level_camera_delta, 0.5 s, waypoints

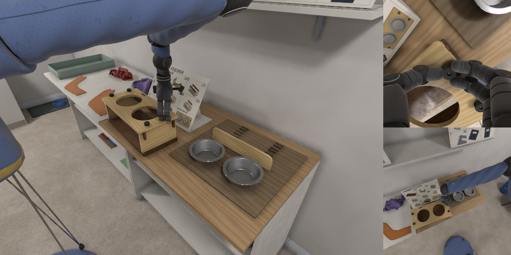R -116 531 881, 0 100 1, -7 1 -100, 11, tips 0 -17 157, 15 16 159, -15 16 159. Base. Camera 685, 0 56 83, 100 0 0

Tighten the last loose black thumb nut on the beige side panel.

R503499499500608501489t500513492i500488494m500489495
